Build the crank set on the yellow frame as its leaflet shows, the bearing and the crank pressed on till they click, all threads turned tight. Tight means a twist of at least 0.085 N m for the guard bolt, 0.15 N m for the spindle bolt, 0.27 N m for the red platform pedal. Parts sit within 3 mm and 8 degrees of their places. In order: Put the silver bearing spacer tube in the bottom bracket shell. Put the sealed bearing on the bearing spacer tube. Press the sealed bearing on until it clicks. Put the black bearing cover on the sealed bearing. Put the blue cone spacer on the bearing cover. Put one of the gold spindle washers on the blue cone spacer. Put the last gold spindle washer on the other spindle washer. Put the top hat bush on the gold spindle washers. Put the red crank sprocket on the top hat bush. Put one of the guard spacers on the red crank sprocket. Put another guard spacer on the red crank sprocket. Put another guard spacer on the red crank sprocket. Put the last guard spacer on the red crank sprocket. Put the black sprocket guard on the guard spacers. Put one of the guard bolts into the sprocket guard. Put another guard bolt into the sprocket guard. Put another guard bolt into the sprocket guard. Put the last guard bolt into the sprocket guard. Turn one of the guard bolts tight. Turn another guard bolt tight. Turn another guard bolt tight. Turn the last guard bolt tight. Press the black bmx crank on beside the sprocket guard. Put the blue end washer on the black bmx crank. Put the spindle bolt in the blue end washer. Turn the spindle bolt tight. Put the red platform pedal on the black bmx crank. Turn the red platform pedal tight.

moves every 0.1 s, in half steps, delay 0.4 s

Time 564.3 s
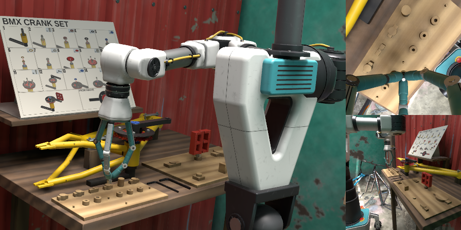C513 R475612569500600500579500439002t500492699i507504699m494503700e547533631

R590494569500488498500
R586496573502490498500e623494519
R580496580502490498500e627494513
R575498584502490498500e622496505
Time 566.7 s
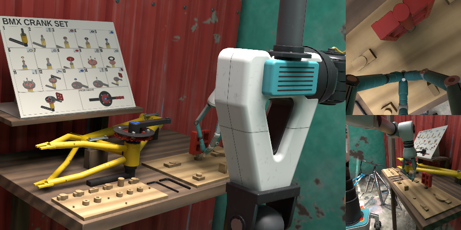C513 R538616652481598507593521469002t500492699i507504699m494503700e641537626

R506522496514500545500
R508522496514500543500
R506518496512500537500
R506516494510500532500
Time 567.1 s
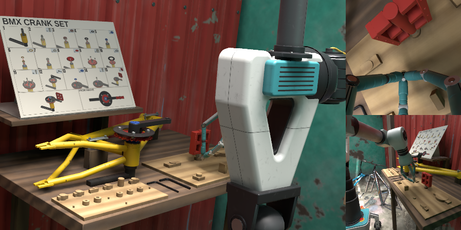C513 R538620652453587516582550472002t500492699i507504699m494503700e659539612

R502514494507500522500
R502512492505498514500
hold
hold
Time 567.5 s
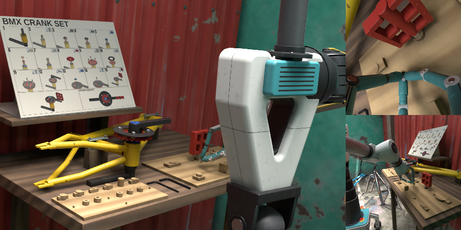C513 R538622653435573523569569477002t500492699i507504699m494503700e665538605

hold
hold
R498502496
R498504496
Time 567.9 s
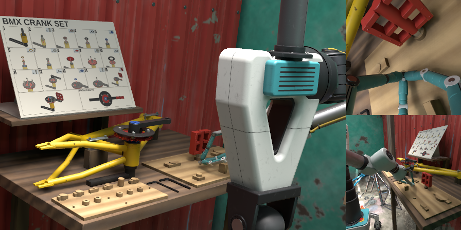C513 R538624652428565525561576479002t500492699i507504699m494503700e667539603

R498506496
R500504498
R500502498
R500500498i492495497m509495496
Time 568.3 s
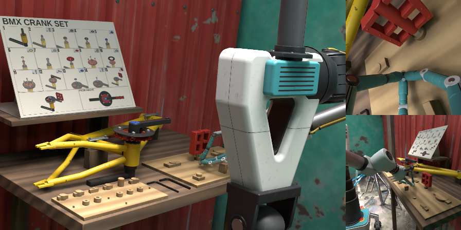C513 R538625652428565524561576479002t500492699i507504699m494503700e667539603

hold
hold
Rt500504499i494496498m507496497
Rt500501499i498499499m502499499
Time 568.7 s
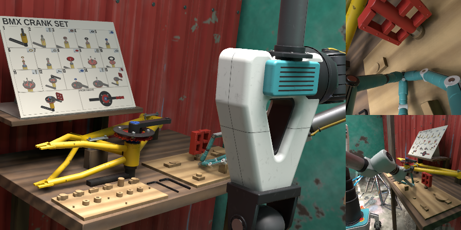C513 R538626652428565524561576479002t500492699i507504699m494503700e666539604

Rt500499500i500501500m499500500
Rt500499500i501501500m499501500
Rt500498500i502501500m499501500
Rt500498500i502501500m498501500
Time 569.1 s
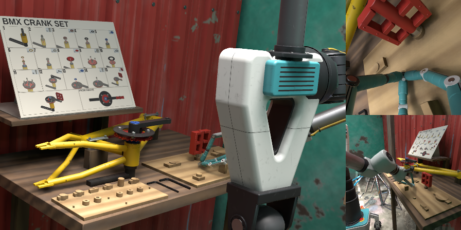C513 R538626652428565524561576479003t500492699i508504700m494503700e666539604

Rt500495500i504502500m494503500
Rt500495500i504502500m494504500
Ri503502500
hold
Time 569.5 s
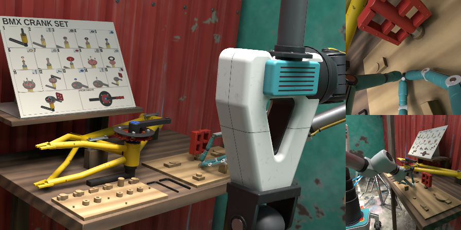C513 R538626652428565524561576479007t500489699i510506700m492504700e666539604

Rt500499501
hold
hold
hold
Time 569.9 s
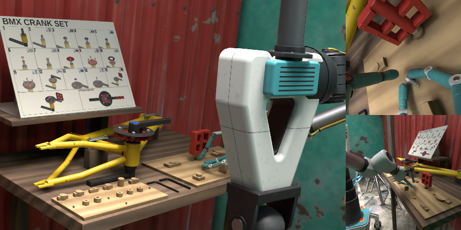C513 R538626652428565524561576479018t500485699i514508700m486508700e666539604

R498492500500500496500t500498500i502501500m498501500
R498484500498500492500t500493500i507504500m493504500
R496478500495500480500t500488500i510506500m490506500
R494478496494498470500
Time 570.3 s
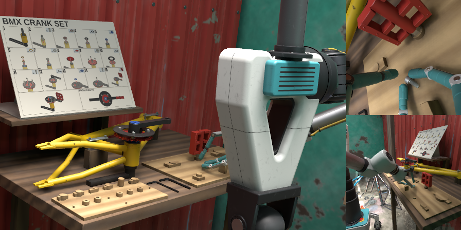C513 R538626652428565524561576479019t500484700i514508700m486508700e666539604

R492478494492496460500
R492480494490494456500
R492482494488494455500
R492484496488494455500e437502561
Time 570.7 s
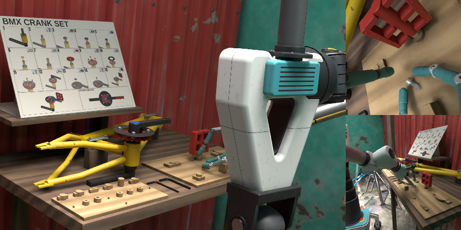C513 R538624653433570523567571478039t500474700i522513700m478513700e666538604

R492486498488494455500e425496566
R492486498488494455500
R492490498488494455500
R490490501488494455500
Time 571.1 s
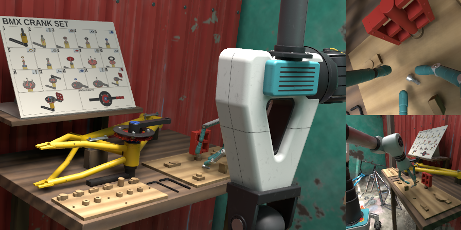C513 R538622652455588515585547476044t500471700i524514700m476514700e656540615

R492492500488494459500
R492494498490496464500
R496496498493496474500
R498496498495498482500
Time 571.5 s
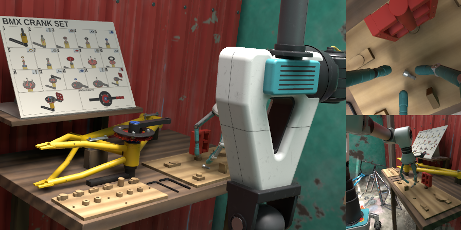C513 R539621652481598506595520477044t500471700i524514700m476514700e641538626

R500496498497498490500
hold
hold
hold
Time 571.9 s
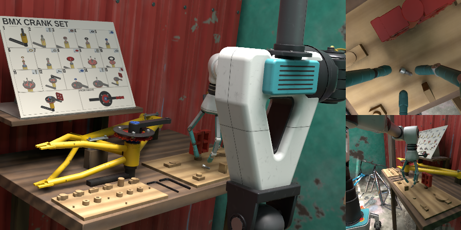C513 R539621652498600500598502479044t500471700i524514700m476514700e629538633

R498502498t500506500i495497500m505497500
R496508500
R496512500t500506500i495497500m505497500
R496514500t500503499i498499499m502499499
R498514498502498500500t500507498i493495498m508496498
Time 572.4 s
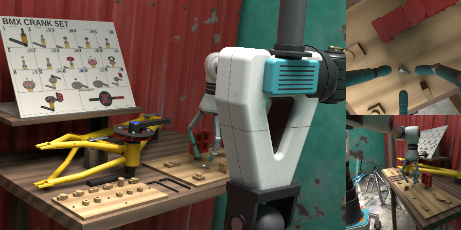C513 R539621652500600500598500480043t500471700i524514700m476514700e628538633

R498516498t500502500i498499500m502499500
R498516498t500503499i497498499m503498499
R498516498t500499501i502501501m498501501
R498514498500498500500
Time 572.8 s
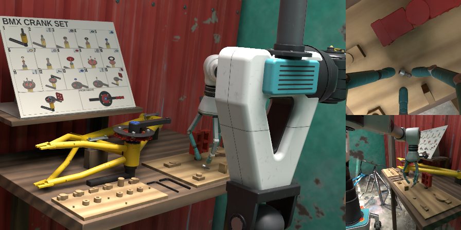C513 R538623652500600500598500480030t500479700i518511700m482511700e627538634

R500512498
R500508498
R500504498
hold
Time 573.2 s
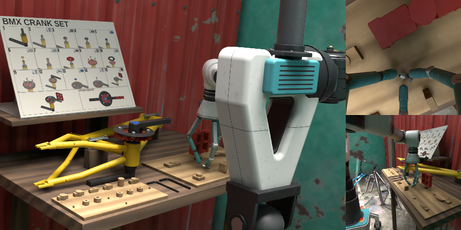C513 R538627652500600500598500481023t500482699i516509699m485509699e626540634

hold
R500498496
hold
hold
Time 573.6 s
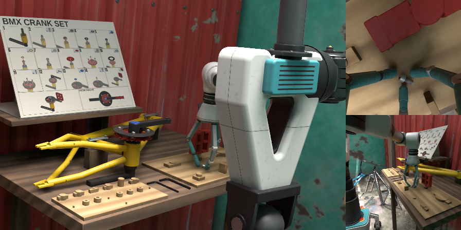C513 R538628652501600500598500482024t500481700i516509699m484509700e626540634

R500498498t500503500i498499500m502498500
Rt500506500i496498500m504497500
Rt500506500i496498500m504497500
Rt500506500i496498500m505498500
Rt500506500i496498500m505498500
Rt500506500i496498500m505498500
Rt500501500i496497500m500499500
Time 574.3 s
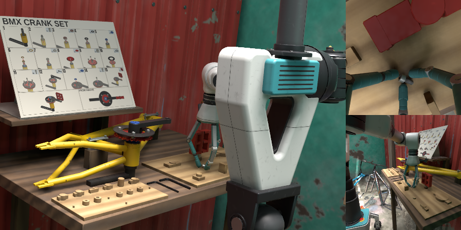C513 R538629652500600500598500482017t500486700i514508699m487507700e626541634

Rt500505498i495497498m505496498
Rt500507497i493495496m508494496
hold
Rm508495497
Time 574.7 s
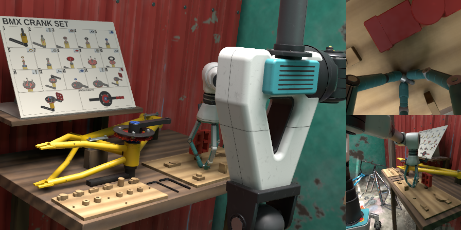C513 R538628652500600500598500482009t500491700i510506700m490507700e626540634

Ri494496498
hold
hold
R500494498t500509496i489493496m512492495
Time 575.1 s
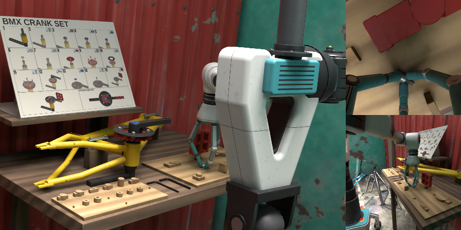C513 R538629652500600500598500482007t500491700i510506699m491506700e626541634

R500492498t500511496i487492495m514491494
R500488498t500511496
R500482496
R500476496m513490494
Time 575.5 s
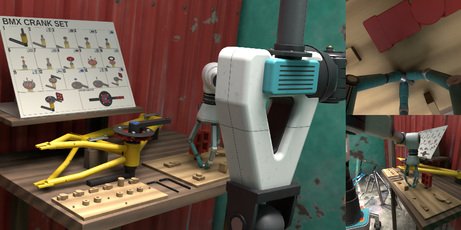C513 R538629652500600500598500482007t500492700i510506699m491506700e626541634

R500470496
R500472498
R498478498500500502500
hold
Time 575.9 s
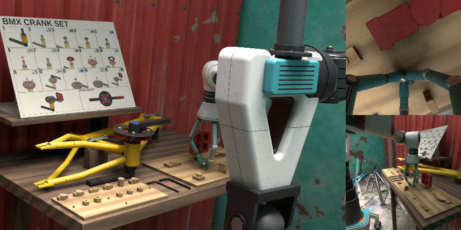C513 R538626652500600500598500482006t500492699i509506699m492506699e627540634

hold
hold
R500492498
R500486498i488491495e500490500
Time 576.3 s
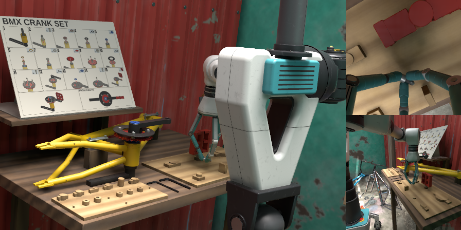C513 R538623652500600500598500482006t500492699i509506699m492506699e627539633

R500478496
R500470496
R500456496
R500444498
R500436498
